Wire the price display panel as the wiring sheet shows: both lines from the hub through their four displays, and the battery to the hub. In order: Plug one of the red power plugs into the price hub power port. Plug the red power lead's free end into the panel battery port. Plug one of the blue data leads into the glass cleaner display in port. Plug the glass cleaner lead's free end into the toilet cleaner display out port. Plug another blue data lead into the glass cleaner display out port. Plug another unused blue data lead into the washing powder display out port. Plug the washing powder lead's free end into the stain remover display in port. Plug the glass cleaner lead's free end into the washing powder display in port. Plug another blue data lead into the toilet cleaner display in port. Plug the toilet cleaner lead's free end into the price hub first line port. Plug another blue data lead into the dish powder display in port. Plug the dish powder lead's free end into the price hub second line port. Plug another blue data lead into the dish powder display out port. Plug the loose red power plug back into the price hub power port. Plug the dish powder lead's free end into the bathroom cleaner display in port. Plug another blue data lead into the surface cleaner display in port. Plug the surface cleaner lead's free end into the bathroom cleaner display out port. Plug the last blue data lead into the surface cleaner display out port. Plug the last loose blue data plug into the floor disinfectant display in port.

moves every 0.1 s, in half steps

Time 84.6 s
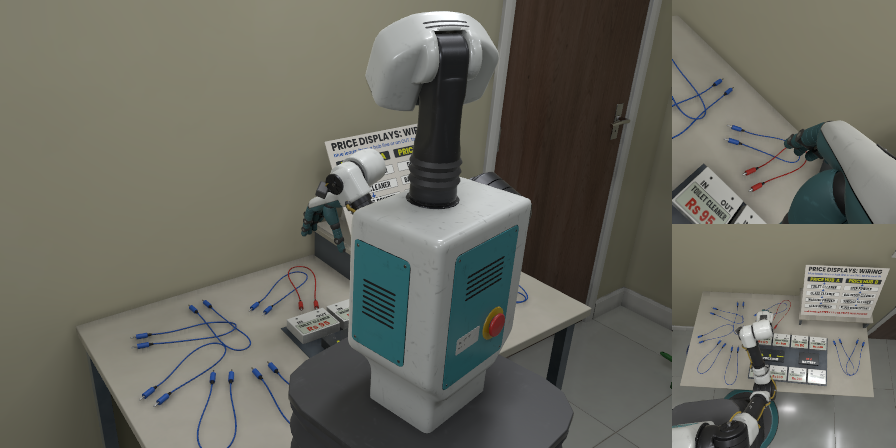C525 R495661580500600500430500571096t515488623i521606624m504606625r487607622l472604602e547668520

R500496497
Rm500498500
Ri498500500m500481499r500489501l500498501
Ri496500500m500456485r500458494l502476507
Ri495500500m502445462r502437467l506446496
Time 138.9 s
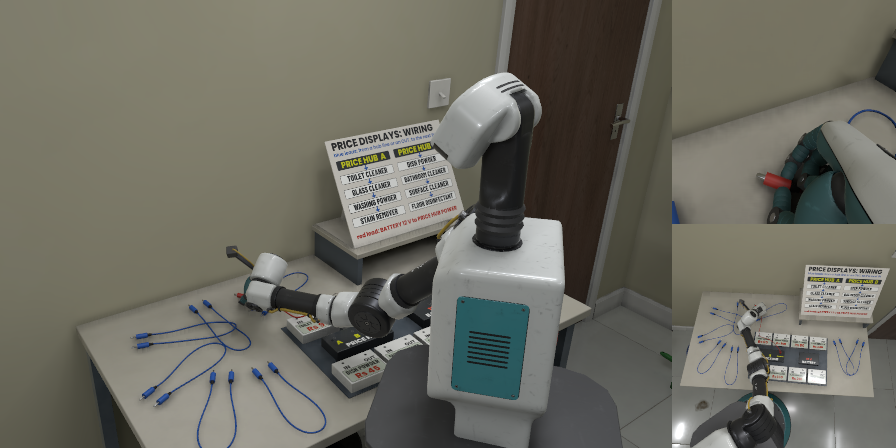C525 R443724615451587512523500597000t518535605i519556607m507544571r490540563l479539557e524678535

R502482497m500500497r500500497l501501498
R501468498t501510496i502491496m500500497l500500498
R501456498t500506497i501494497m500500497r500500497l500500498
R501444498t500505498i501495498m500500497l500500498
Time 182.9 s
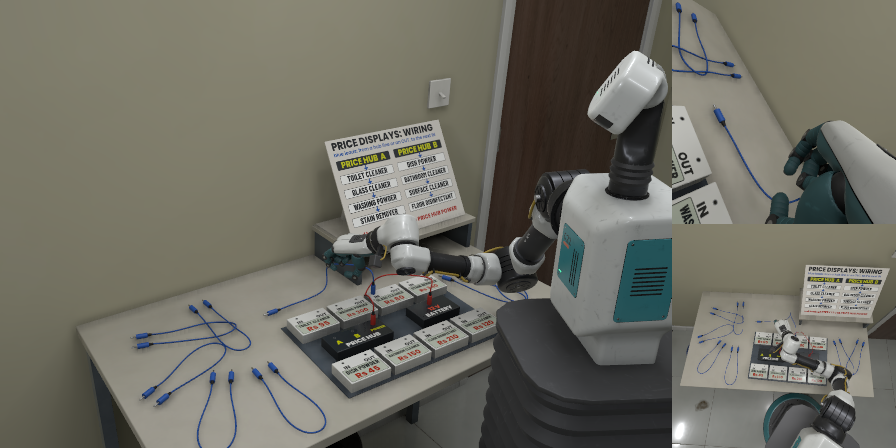C525 R505695601480594526412471537010t518529607i517565608m507544575r490540566l479539560e611686592

R461486497467518510500
R462486500468518508500
R460488502468518508500
R458488502467518510500
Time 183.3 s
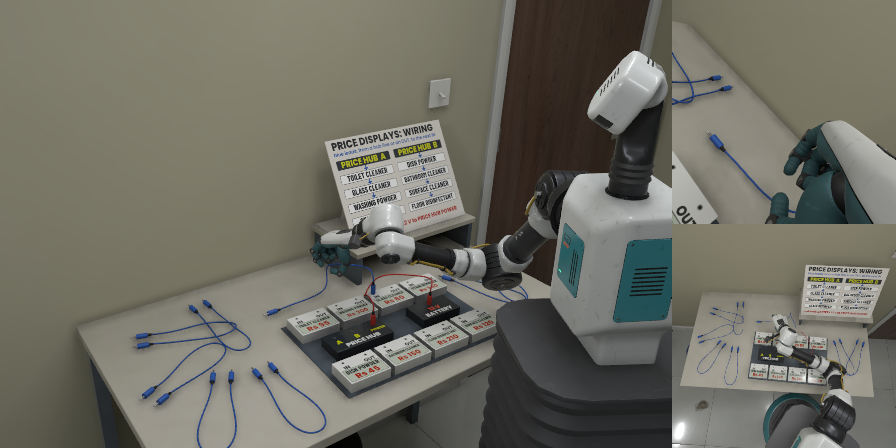C525 R496694601476597506420477555010t518529607i517565608m507544575r490540566l479539560e602684592

R458492502467518510500
R456494504467518510500
R454500507468520508500
R453506508470520509500
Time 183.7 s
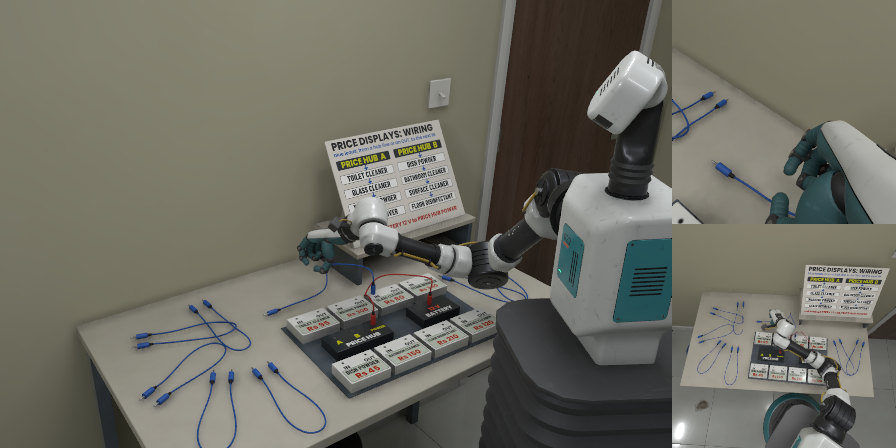C525 R486693602470594487429487570010t518529607i517565608m507544575r490540566l479539560e594683591

R447518509470520509500
R443532508470520509500
R443550504475516509500
R450564499481514508500
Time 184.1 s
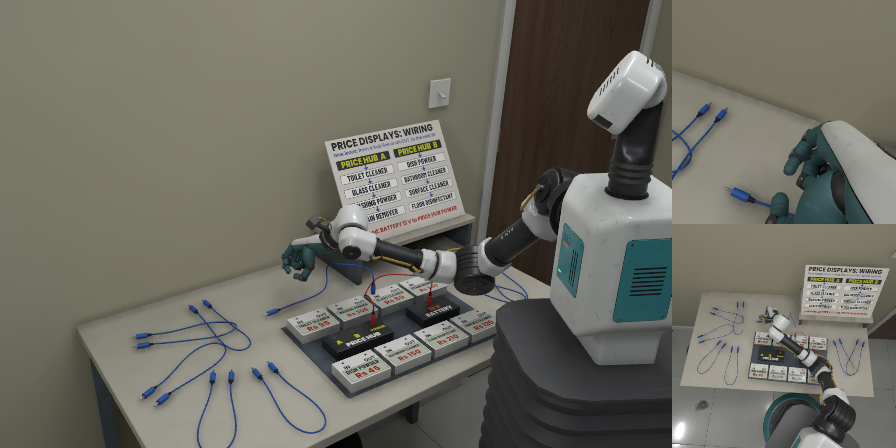C525 R474702603462588472439499580010t518529607i517565608m507544575r490540566l479539560e585683585

R464562494489508504500
R479550491495504503500
R491526493500502503500
hold
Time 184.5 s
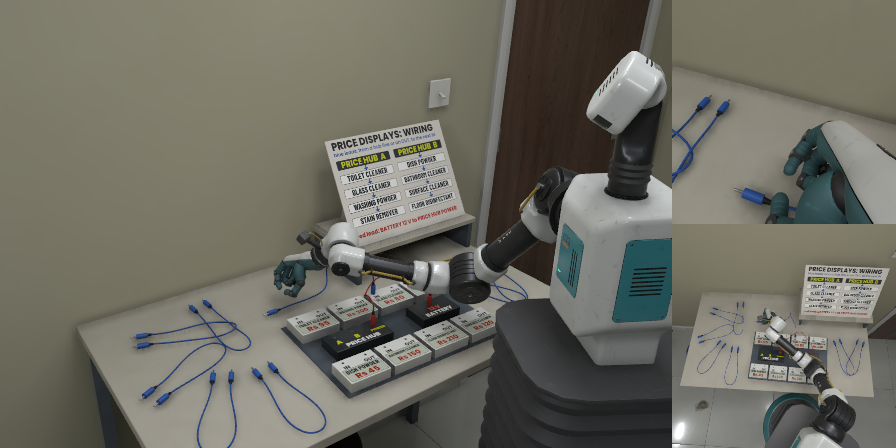C525 R469711602459586470442501581010t518529607i517565608m507544575r490540566l479539560e581685579

hold
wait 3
R503498500
R506496499
hold
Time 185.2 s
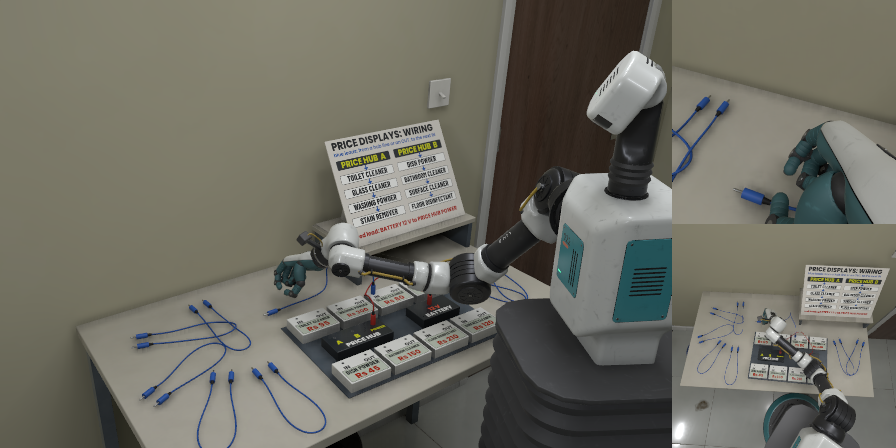C525 R469711602459586470442500581010t518529607i517565608m507544575r490540566l479539560e582685579

hold
hold
R492502491
R482512484
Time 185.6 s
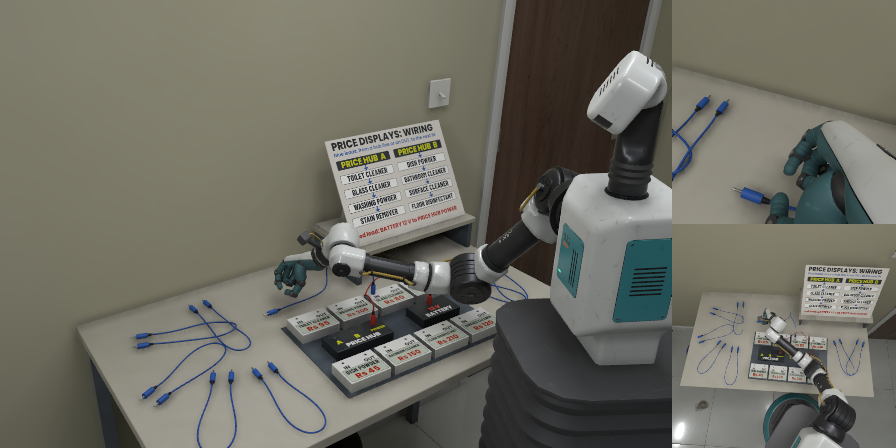C525 R469711602459586471442500581010t518529607i517565608m507544575r490540566l479539560e581685579

R479522478
R480526480500502500500
R487528484502502501500
R493528489
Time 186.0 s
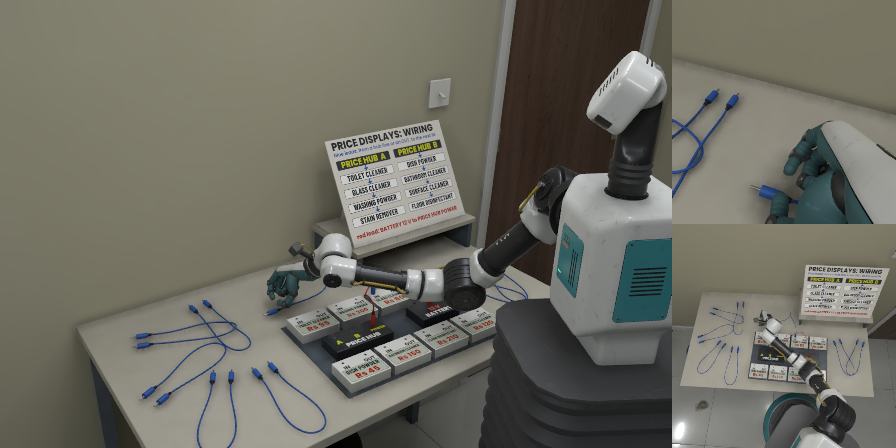C525 R465716598459586471442501582010t518529607i517565608m507544575r490540566l479539560e577686573

R498522496
R500516497
R501514498
R502512497
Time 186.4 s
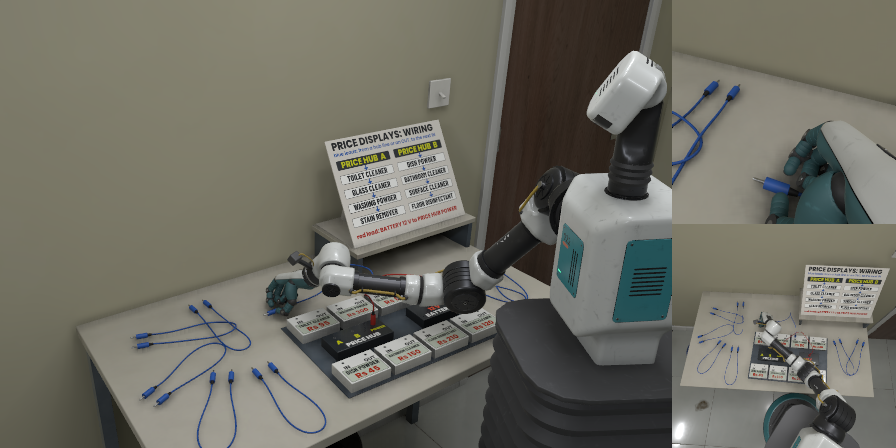C525 R464722598459586471443500582010t518529607i517565608m507544575r490540566l479539560e577686571

R501510498
R501506498
R501500498
hold
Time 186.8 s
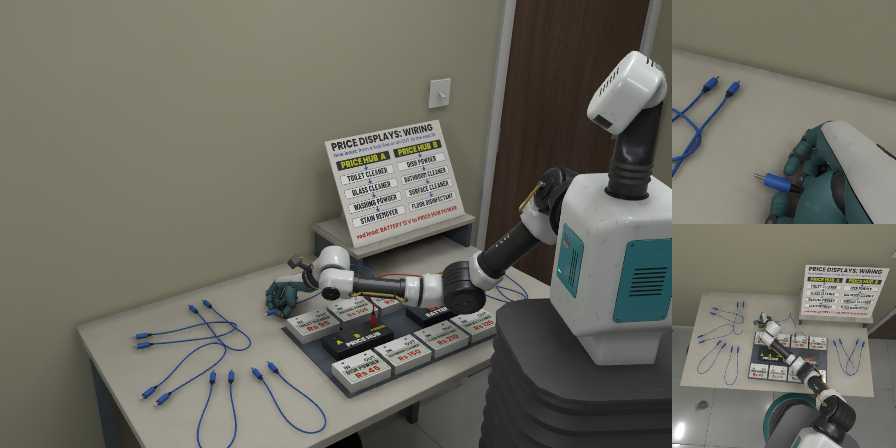C525 R464724598458586471443500582010t518529606i518564608m507544575r490540566l479539560e577686570

Rt500504500i501495500
hold
Ri501495500
Rt499503500i500495500
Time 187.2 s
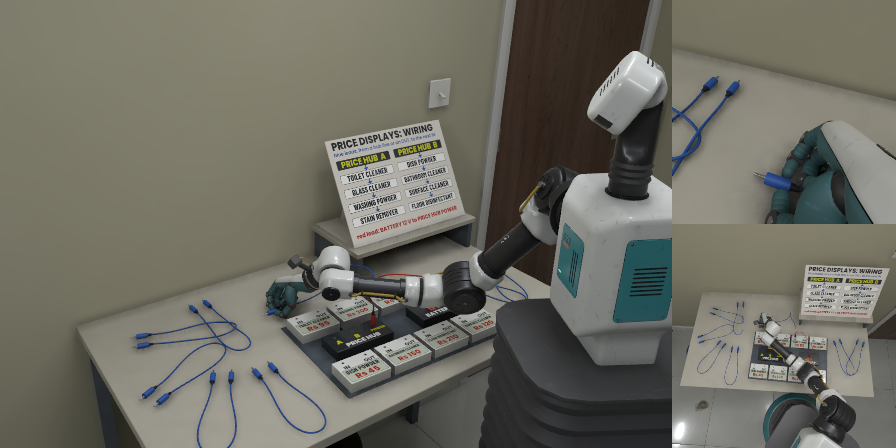C525 R464724598458586471443500582004t518533606i519560608m507544575r490540566l479539560e577686570

Ri500495500
Rt499500500i500499500
Rt500503498i501495498m500500499r500500499l500500499
Rt501508496i502491495m500500497r500500497l501500497
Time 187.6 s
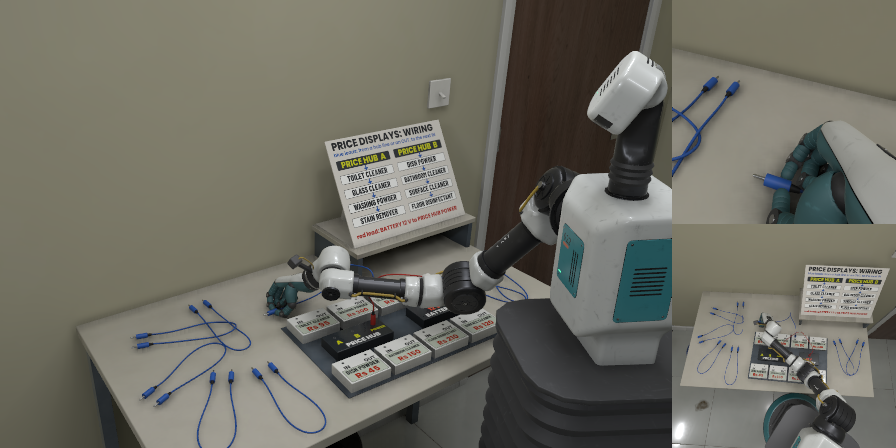C525 R464724598458586471443500582002t518534606i519557608m507544574r490540566l479539560e577686570

Rt501512494i502488493
R502490497m500500497r500500497l501501497
R502480497i502489494m500500497r500500497l501500497
R501466498t501510495i502490495m500500497r500500497l500500498
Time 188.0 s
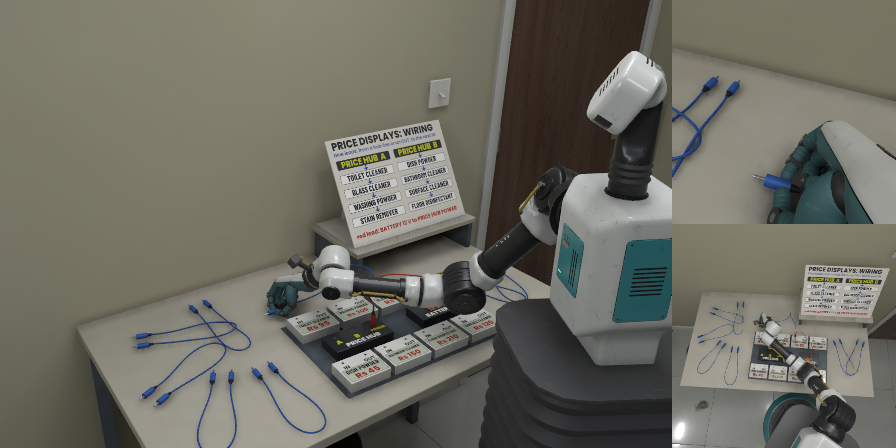C525 R464723597459586471443500582000t518535606i519556608m507544570r490540562l479539556e577686571

R502456501t500506497i501493497m500500497r500500497l500500498
R501446498t500505498i501495497m500500497r500500497l500500498
R501444498m500500497l500501498
R501460498m500500497r499501498l500501498
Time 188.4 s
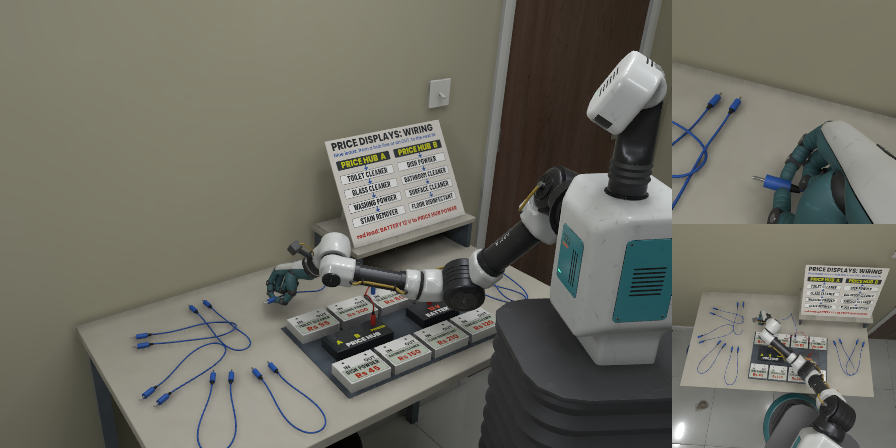C525 R464715597458586471443500582001t517534606i519556608m507544567r491540559l479539553e576685573

Rm500500497
hold
Rm500501498r500501499l500501499
hold
R504486501503498500500
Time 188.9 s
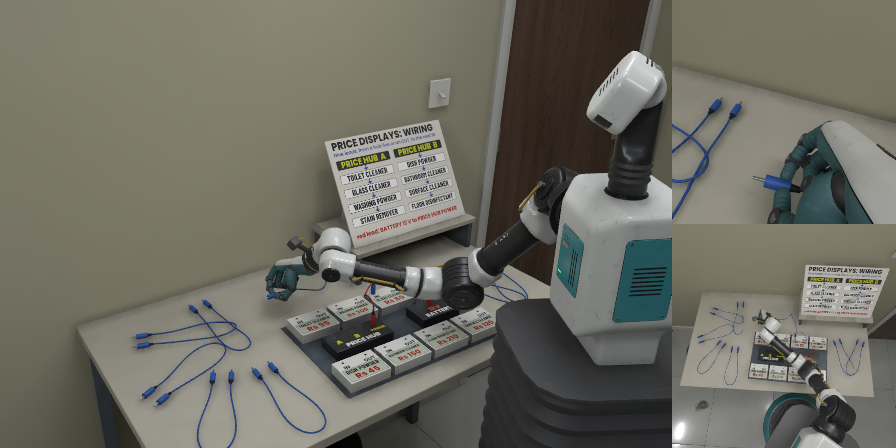C525 R464712598459586471443500582001t517534606i519556608m507545563r490541557l478541551e576685573

R508468503507492501500r500502499
R514458508514486501500
R519458512522478502500
R522464515527474501500
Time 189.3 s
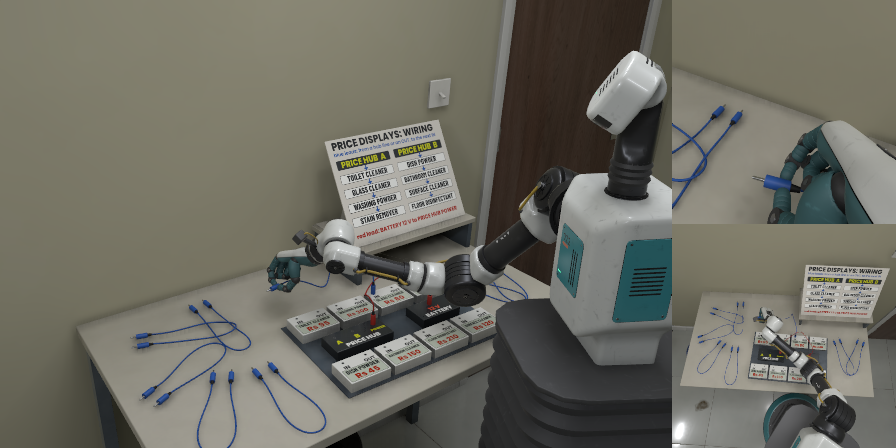C525 R466707599460588475437494578001t517534606i519556608m507545563r490543556l478541551e579685577

R520468513529472502500
R521474509529472502500
R521476506527474501500
R521478506528474499500
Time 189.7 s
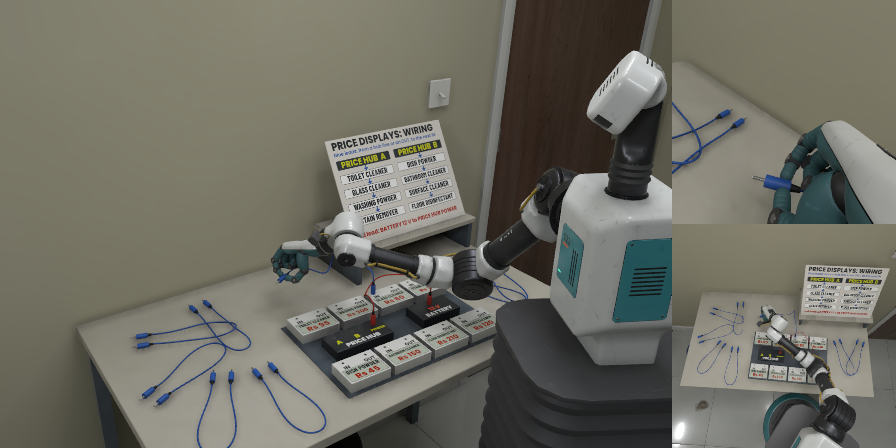C525 R470701603463592487422477558001t517534606i519556608m507545563r490543556l478541551e584684583

R519480505527474501500
R519482502529474502500
R520484500529474502500
R518482499527474501500
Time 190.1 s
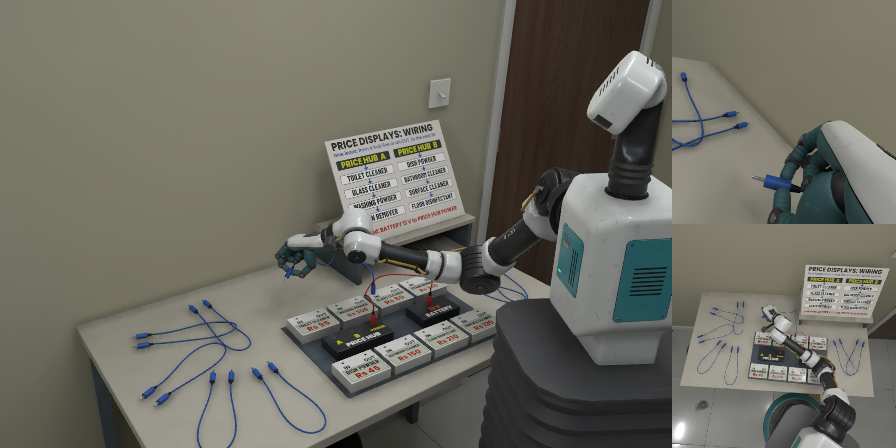C525 R474698604464593500413467537001t517534606i519556608m507545563r490543556l478541551e590684588

R518484496528474499500
R517484495530472501500
R516486492527474501500
R516486492527474501500
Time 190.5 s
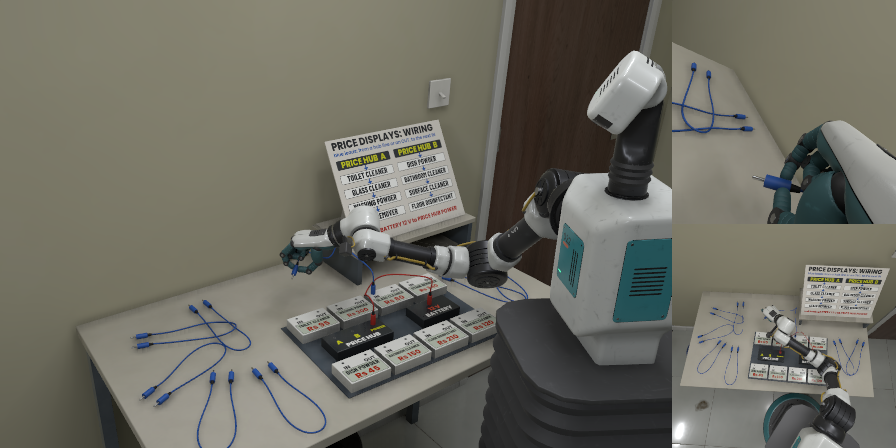C525 R477695604463592512409461512001t517534606i519556608m507545563r490543556l478541551e594682592

R517488491529474502500
R516488490529474502500
R516490490529474502500
R514488488529474502500
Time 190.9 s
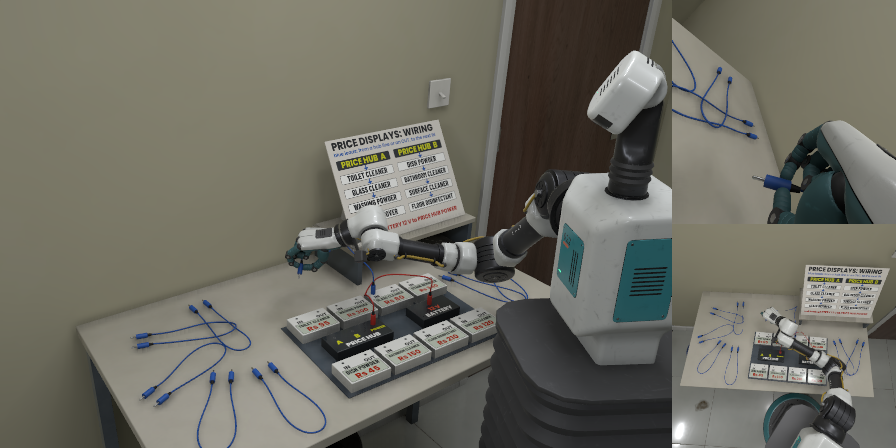C525 R480693603458588523409460487001t517534606i519556608m507545563r490543556l478541551e599681596

R516492487527472501500
R515490484529472502500
R514492483529474502500
R515494481528474504500
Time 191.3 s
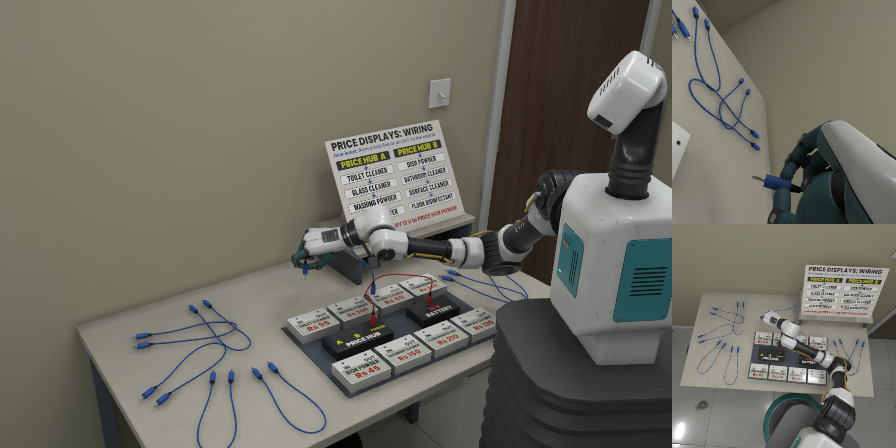C525 R482692601452582531414463464001t517534606i519556608m507545563r490543556l478541551e604679600

R513494480528474504500t502505497i501495498
R515496481528474504500
R513496480528472504500
R515500478526472505500
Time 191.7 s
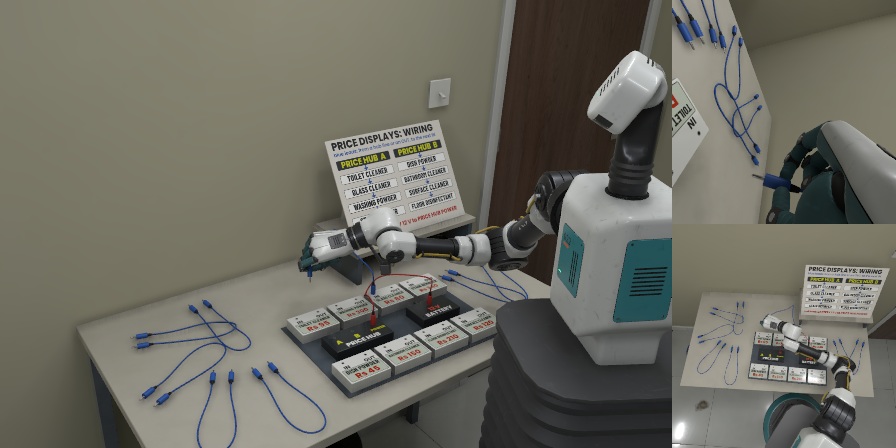C525 R485691597444574537424471442001t519534606i519556608m507545563r490543556l478541551e608677603

R514502476528474507500
R513504477528474507500
R513506477527474508500
R513512477527474508500
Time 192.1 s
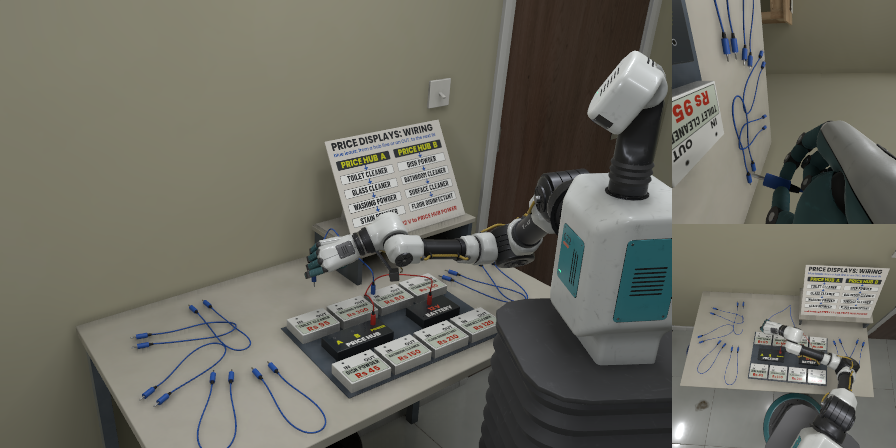C525 R487692593431561539440482422001t519534606i520556608m507545563r490543556l478541551e612676604

R515520478524476509500
R511528483519480508500
R509538489513486506500
R505534494510492503500
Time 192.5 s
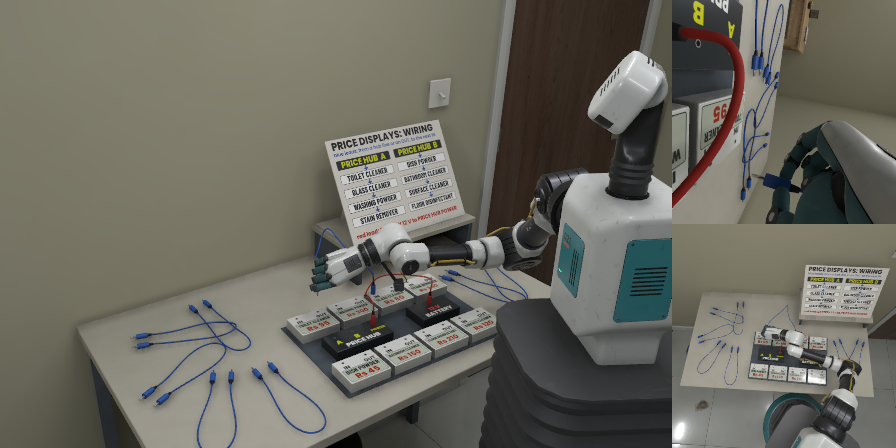C525 R489698589423552537452491412001t519534606i520556608m507545563r490543556l478541551e616677602

R504518495
hold
hold
hold
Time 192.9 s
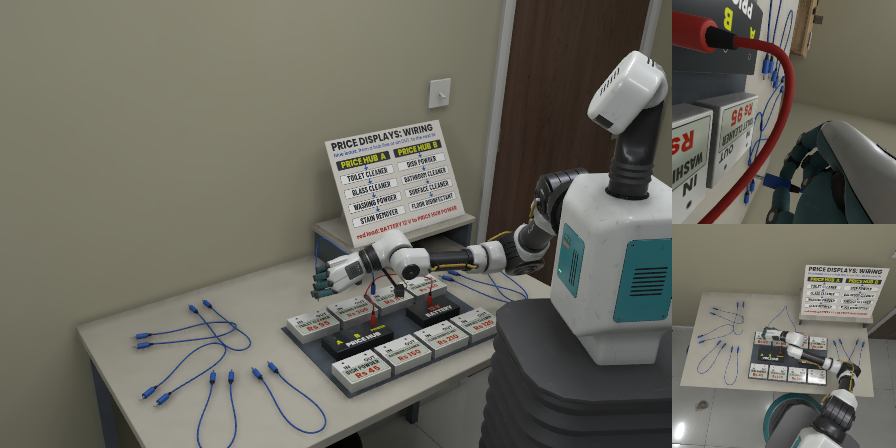C525 R490700589422551537454493412001t519534606i520556608m507545563r490543556l478541551e616679601

hold
hold
R497498498
hold
